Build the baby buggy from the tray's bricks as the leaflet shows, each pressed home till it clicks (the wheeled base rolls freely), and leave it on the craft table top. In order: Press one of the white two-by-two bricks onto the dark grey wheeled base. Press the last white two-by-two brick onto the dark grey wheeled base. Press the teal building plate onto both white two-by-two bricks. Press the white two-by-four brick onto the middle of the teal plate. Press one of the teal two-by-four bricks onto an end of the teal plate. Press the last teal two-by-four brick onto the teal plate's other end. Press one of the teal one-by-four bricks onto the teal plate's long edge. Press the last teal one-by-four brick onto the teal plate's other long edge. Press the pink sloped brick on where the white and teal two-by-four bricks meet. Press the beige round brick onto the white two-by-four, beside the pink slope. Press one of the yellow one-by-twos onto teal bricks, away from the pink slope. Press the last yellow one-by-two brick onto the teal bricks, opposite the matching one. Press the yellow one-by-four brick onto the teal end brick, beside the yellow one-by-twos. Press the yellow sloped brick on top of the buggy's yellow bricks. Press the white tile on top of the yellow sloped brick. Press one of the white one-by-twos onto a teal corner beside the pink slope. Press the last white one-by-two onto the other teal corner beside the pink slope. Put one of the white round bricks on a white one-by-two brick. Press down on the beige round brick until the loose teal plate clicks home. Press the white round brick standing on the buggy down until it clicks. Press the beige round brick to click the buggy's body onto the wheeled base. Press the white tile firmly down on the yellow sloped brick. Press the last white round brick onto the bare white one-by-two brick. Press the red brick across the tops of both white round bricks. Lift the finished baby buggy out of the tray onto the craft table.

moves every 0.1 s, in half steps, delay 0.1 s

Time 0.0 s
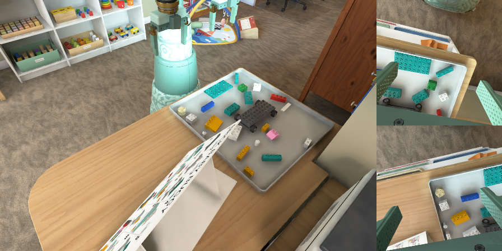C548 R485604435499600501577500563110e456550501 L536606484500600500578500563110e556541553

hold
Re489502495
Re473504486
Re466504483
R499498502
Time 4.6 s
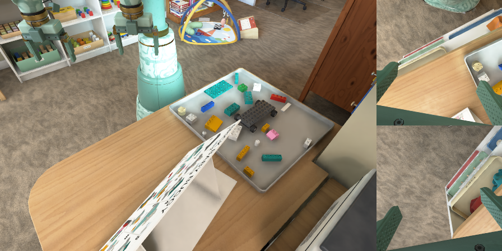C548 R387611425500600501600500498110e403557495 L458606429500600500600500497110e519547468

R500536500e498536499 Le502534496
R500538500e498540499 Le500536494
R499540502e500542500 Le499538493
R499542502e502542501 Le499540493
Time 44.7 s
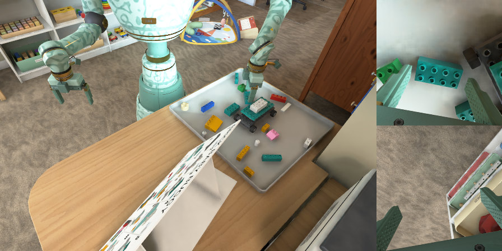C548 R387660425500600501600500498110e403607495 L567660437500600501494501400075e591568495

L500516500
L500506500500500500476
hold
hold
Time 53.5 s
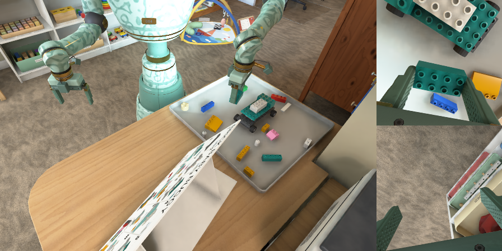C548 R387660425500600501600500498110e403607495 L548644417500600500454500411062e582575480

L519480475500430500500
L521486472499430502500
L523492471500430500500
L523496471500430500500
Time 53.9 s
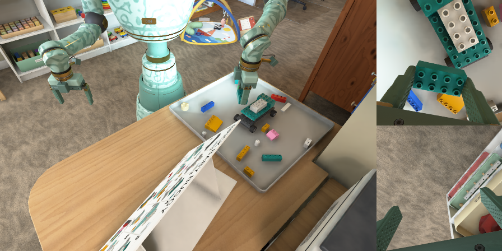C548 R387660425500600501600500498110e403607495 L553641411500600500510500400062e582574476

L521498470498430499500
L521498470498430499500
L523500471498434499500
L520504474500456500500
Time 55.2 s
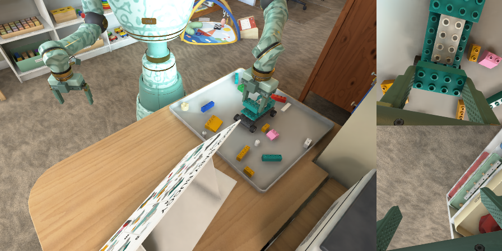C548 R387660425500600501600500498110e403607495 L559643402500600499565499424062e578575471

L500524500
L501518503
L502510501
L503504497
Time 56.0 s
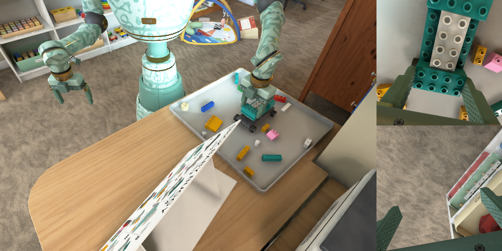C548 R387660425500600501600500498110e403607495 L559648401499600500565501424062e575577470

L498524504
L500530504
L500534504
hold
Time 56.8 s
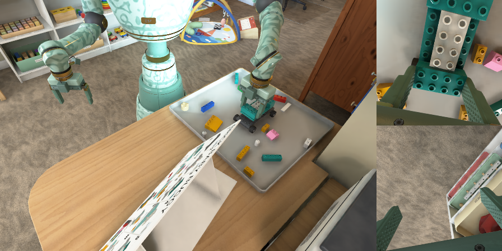C548 R387660425500600501600500498110e403607495 L559648401499600500565501424062e575578469

L502514505
L502498505
L500496506
L500496506
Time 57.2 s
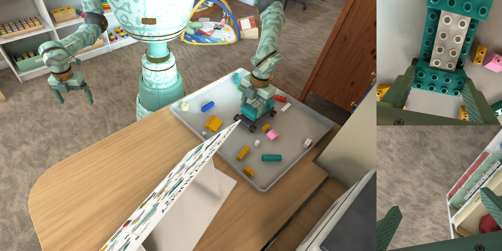C548 R387660424500600501600500498110e403608495 L559648401499600500565501424062e576577470

L498500504
L500504500
L503504497
L506504496
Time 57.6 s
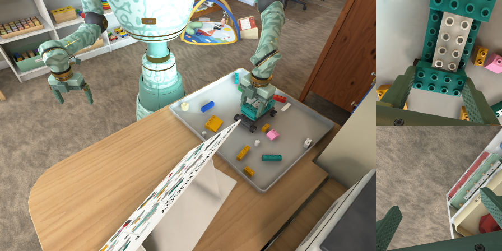C548 R387659425500600501600500498110e403607495 L559648402499600500565500424062e576577470

L503508499
L500512500
L501518503
L501524503
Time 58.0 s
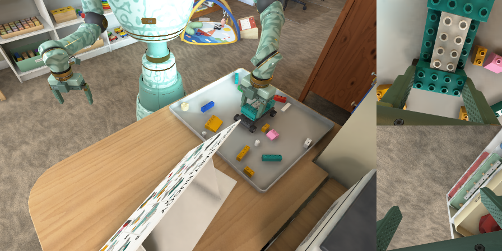C548 R387659425500600501600500498110e403607495 L559649401499600500565500424062e575578470

L503528503
L501528503
hold
hold
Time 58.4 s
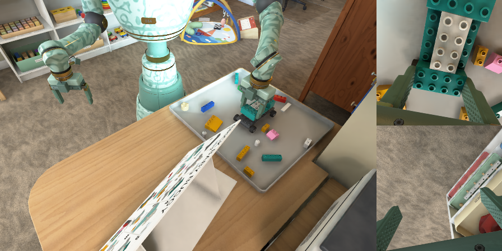C548 R387660425500600501600500498110e403607495 L559649401499600500565501424062e575578469

hold
hold
L504514506
L504502506501500498510
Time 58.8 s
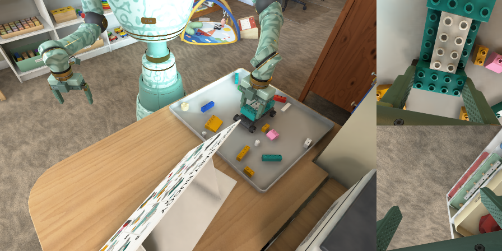C548 R387660425500600501600500498110e403607495 L559649401499600500565500424062e575578470

L501500503501500498507e498504506
hold
L499496502500500500500
L499494502
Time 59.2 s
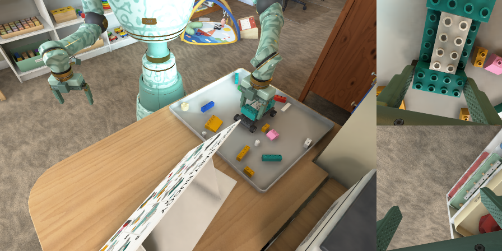C548 R387660424500600501600500498110e403607495 L559649401499600500565500424069e575578470

L501480503
L500462511
L499456543500492500500
L499464580500484500460
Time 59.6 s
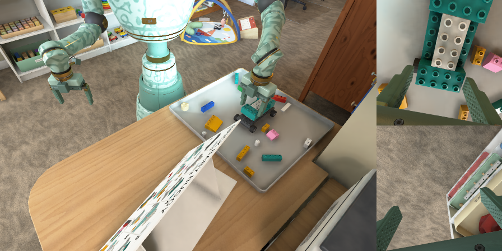C548 R387660424500600501600500498110e403607495 L559645402499600500565500424069e577577471

L502480609500474500460
L500496624502466501464
L498512627502460501500
L498524627501460503500
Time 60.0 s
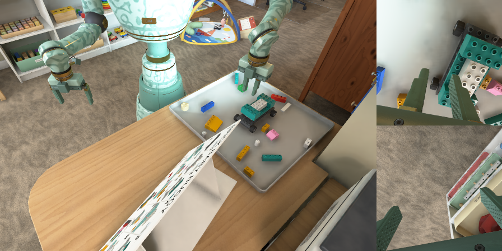C548 R387660425500600501600500498110e403607495 L559640423500600499577499436025e589568487

L499534626501460503500
L500540624502460501500
L500540619502460501500
L498536612499464502500
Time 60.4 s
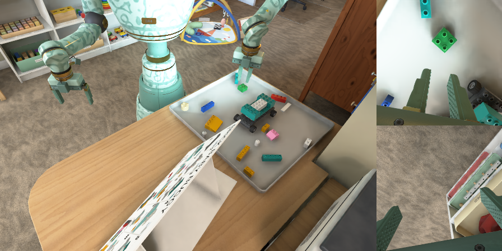C548 R387660425500600501600500498110e403607495 L559648452500600499594500465025e598553501

L498532597499472502500
L498528577502482501500
L501526550502490501500
L499522528
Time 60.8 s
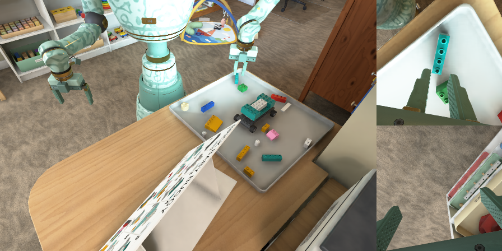C548 R387660425500600501600500498110e403607495 L559654469500600499598500482025e599549504

L499512513
L500504504
hold
hold
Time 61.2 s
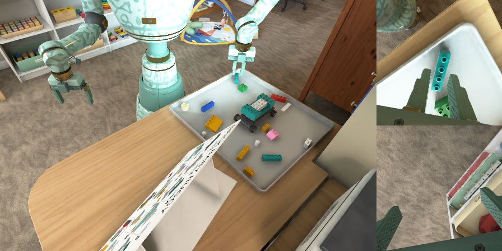C548 R387660425500600501600500498110e403607495 L559657473499600500599500484025e599550505

hold
hold
L500512500
L501522498503500499500
L501518498
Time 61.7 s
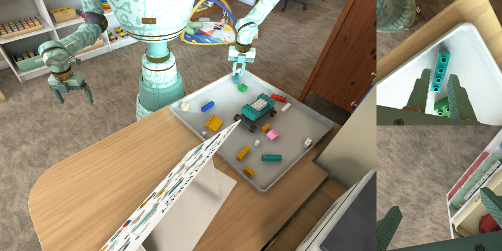C548 R387660425500600501600500498110e403607495 L559659473500600500599500484025e599551505

L500508500500500500475
hold
hold
hold
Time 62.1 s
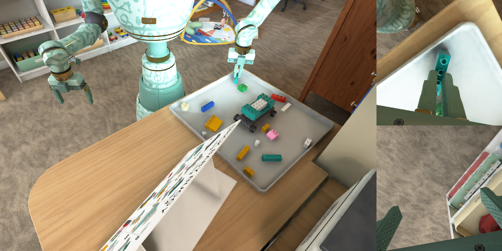C548 R387660425500600501600500498110e403607495 L559660473500600500599500483008e598554506

L502500501
L502484496
L501464487
L503448458500510500500
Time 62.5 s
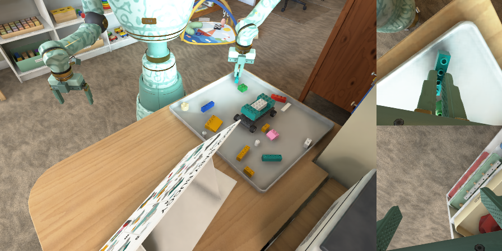C548 R387660425500600501600500498110e403607495 L560657471500600500599500484009e599550505

L508444425500524500500
L510448398500536500500
L511454385500544500500
L510456378500548500500e481558477
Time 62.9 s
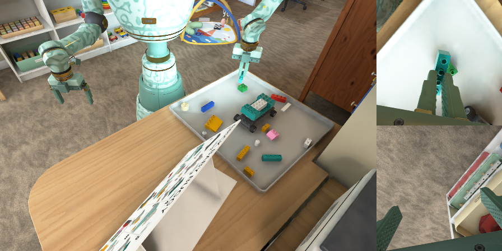C548 R387660425500600501600500498110e403607495 L561647455500600500594500465008e599549501

L509458380499548497500
L510464383499546497500
L511470387498544499500
L509480402498536499500
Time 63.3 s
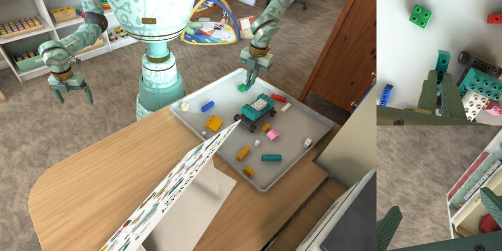C548 R387660425500600501600500498110e403607495 L563639430500600500576500435008e594561494

L507492422498524499500
L504504445499512497500
L503510467499506497500
L502508486498502499500
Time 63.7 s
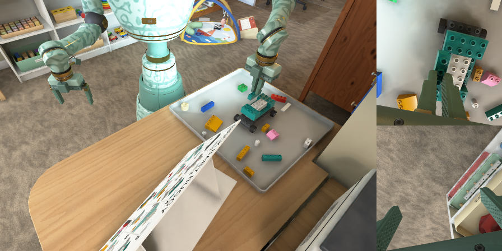C548 R387660425500600501600500498110e403607495 L564638414500600500564500424008e587570482

L501504498
hold
hold
hold
hold
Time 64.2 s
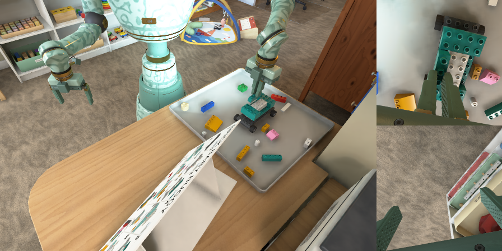C548 R387660425500600501600500498110e403607495 L564639414500600500564500423008e587570482

hold
L502500501
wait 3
L497506501488498502500
L496510500481498505500
L497510501483500504500
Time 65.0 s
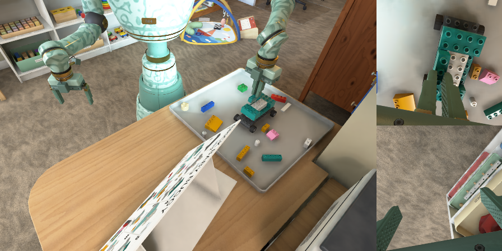C548 R387660424500600501600500498110e403607495 L564639414499600497565498424008e587570483

L500508500
L502504501
hold
L501502503
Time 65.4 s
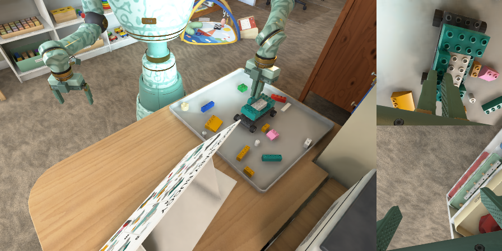C548 R387660425500600501600500498110e403607495 L564641414498599490565494424008e588570486

L501508503
L500512500507498494500
L499512497512498488500
L497510497
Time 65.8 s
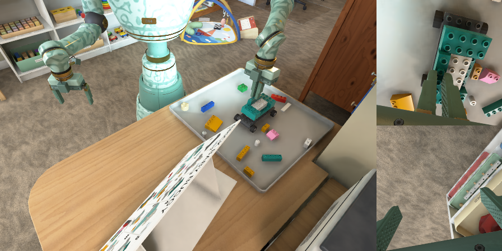C548 R387660425500600501600500498110e403607495 L564643414499600491565494424008e587571486

L498508499502500494500
L501506503
L502504501
hold
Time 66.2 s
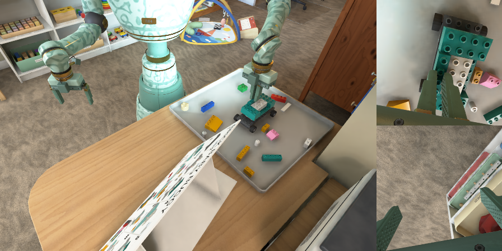C548 R387660425500600501600500498110e403607495 L564645414504600495565493424008e585573483

L501502498
L501502498
hold
L500500500500500500500
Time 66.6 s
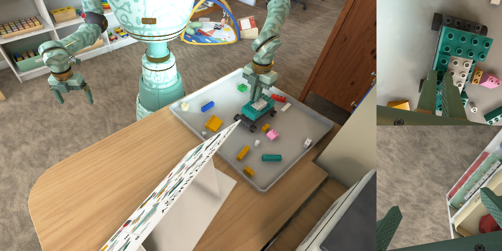C548 R387660425500600501600500498110e403607495 L564645414504600495565494424008e585573483

L500500500500500500510
L500500500500500500505
hold
L501494503505500504500
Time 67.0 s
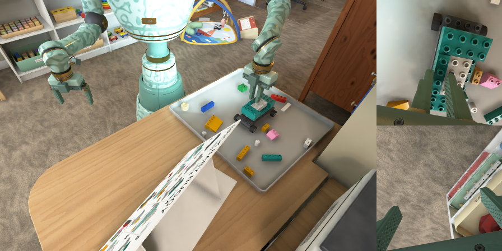C548 R387660425500600501600500498110e403607495 L564645413504600495565494424013e585573483

L501490503509500508500
L502492501508500506500
L500496500
hold
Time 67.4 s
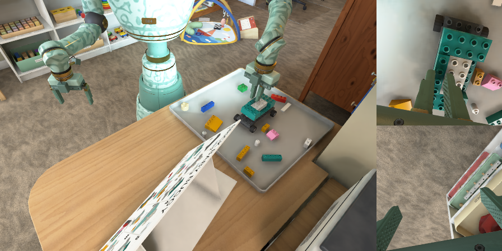C548 R387660424500600501600500498110e403607495 L565644414500600500565500424013e585572481

hold
L501500503500500500486
hold
hold
L500498500
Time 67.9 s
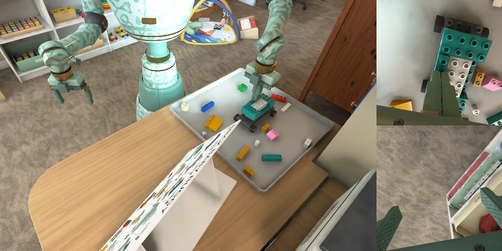C548 R387660425500600501600500498110e403607495 L565644414500600500565500424000e585572481

hold
L500504500
L500508500
L499510502
L500512500
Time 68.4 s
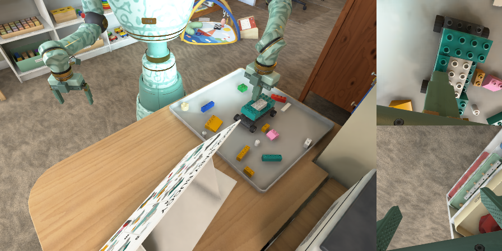C548 R387660425500600501600500498110e403607495 L565644414500600500565500424000e585573481

L500516500
L502518501
hold
hold
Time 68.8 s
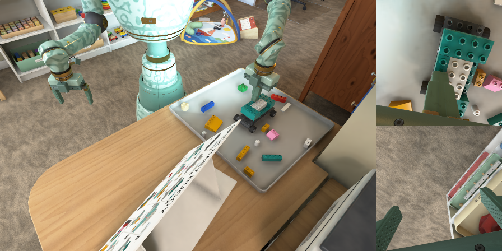C548 R387660425500600501600500498110e403607495 L565645414500600500565500424000e584573481

L502514501
hold
hold
L501506503
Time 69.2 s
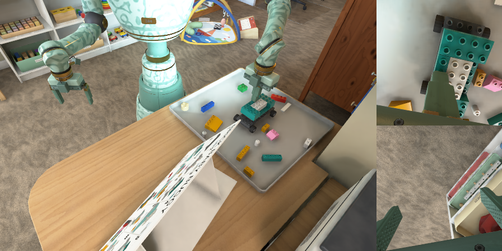C548 R387660425500600501600500498110e403607495 L564645414500600500565500424000e584573481

L501496503
L501480503
L499466502
L499472502
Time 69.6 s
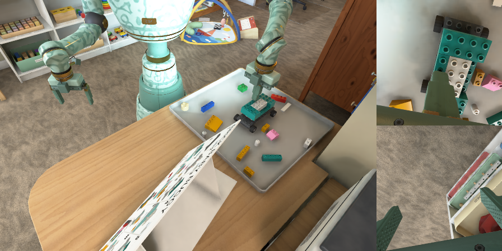C548 R387660424500600501600500498110e403607495 L565643414500600500565500424000e585572481

hold
hold
hold
hold
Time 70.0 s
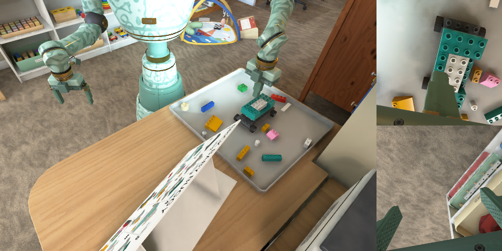C548 R387660424500600501600500498110e403607495 L565640414500600500565500424000e586571482

R499504502 L500498500
R500510500e500510500 Le502508501
R500516500e500518500 L500498500e504512500
R500520500e500526500 Le509512499
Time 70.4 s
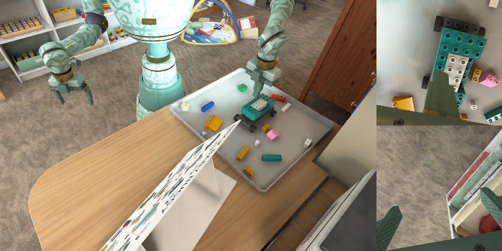C548 R387661425500600501600500498110e403608495 L565640414500600500565500424000e586571481

R499526502e500528500 Le512512498
R499532502e500534500 L500498500e512514497
R500536500e498538499 Le514516497
R500538500e498542499 Le514516497
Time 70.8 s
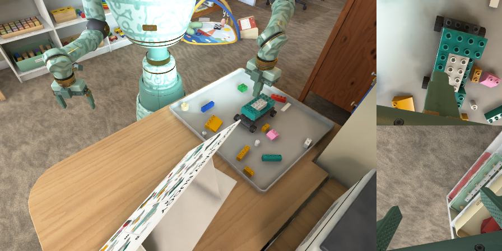C548 R387667425500600501600500498110e403614495 L565640414500600500565500424000e588574481

R500540500e500544500 Le514516497
R500542500e500544500 Le515516495
R502544501e501544498 Le515516495
R500542500e500544500 Le513516495
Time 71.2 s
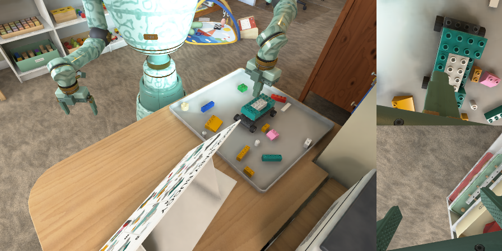C548 R387677425500600501600500498110e403625495 L565640414500600500565500424000e592578480

R500540500e500544500 Le512516497
R499538502e498542499 Le512516497
R499534502e498538499 L499500502e510512496
R500528500e498532499 Le508510497
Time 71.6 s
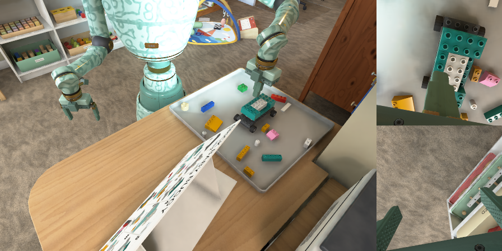C548 R387685425500600501600500498110e403632495 L565640414500600500565500424000e594581480

R500522500e501524498 Le506510496
R500518500e501518498 L502502501e503508497
R500512500e500512500
hold
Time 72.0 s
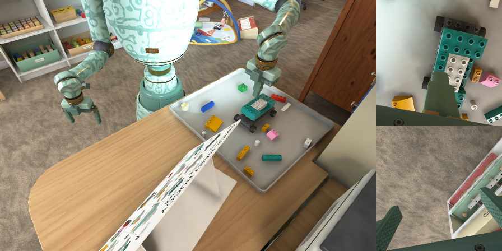C548 R387689425500600501600500498110e403638495 L565640414500600500565500424000e596582479

hold
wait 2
R500502500 L500498500
R499510502e500510500 Le503502499
R499520502e500522500 Le505506498
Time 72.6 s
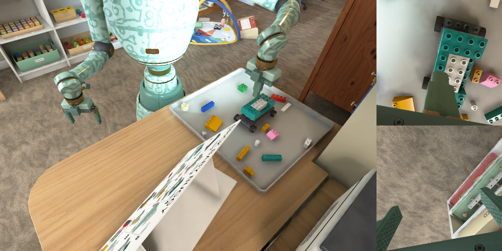C548 R387690425500600501600500498110e403638495 L565640414500600500565500424000e596583479

R499528502e500530500 Le508510497
R500528500e500532500 Le508510497
R500526500e500528500 L499500502e506508496
R500518500e500520500 L499502502e503506497
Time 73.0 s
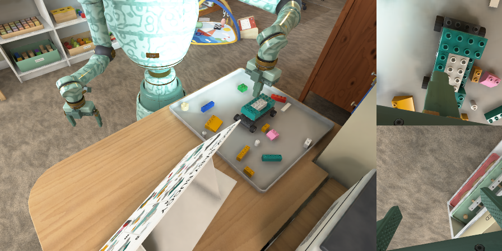C548 R387695425500600501600500498110e403644495 L565640414500600500565500424000e597584479

hold
L500498500
hold
hold
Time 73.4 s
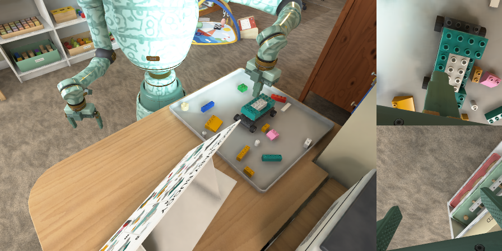C548 R387697425500600501600500498110e403646495 L565640414500600500565500424000e598585478

hold
L503502484500502500524
L505504463500506500500
L509506437500518500500
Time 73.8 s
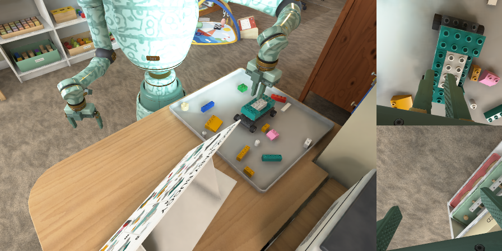C548 R387697425500600501600500498110e403646495 L565640412500600500564500423024e597586477

L513508419500530500500
L514512400500540500500
L516518390500546500500
R500500500 L516528390498548499500
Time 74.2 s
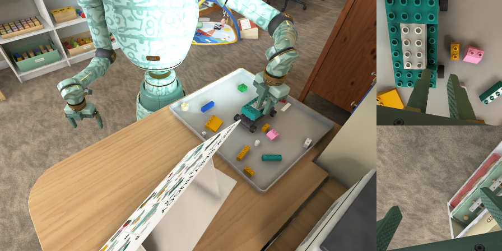C548 R387697425500600501600500498110e403646495 L568643393499600501545501411024e589597464

L515538393496546498500
L513544401496544498500
L512542410497540497500
L510536424497532497500
